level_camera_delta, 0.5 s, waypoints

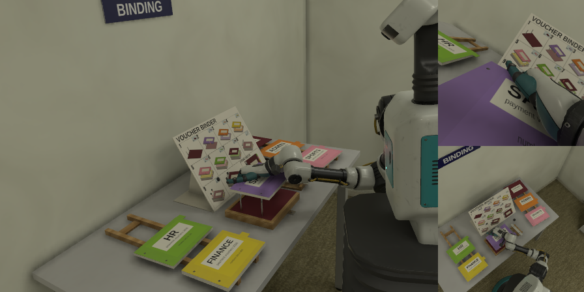R 23 646 1192, -43 90 -1, -83 -39 40, 0, tips 65 96 79, 22 44 67, 5 43 63, -12 43 59, -30 47 56. Base. Camera 696, -3 36 93, 100 9 0

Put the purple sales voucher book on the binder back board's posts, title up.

R500510500500500499500t499499501i500501497m500501496r500502498l500501500 B500500500
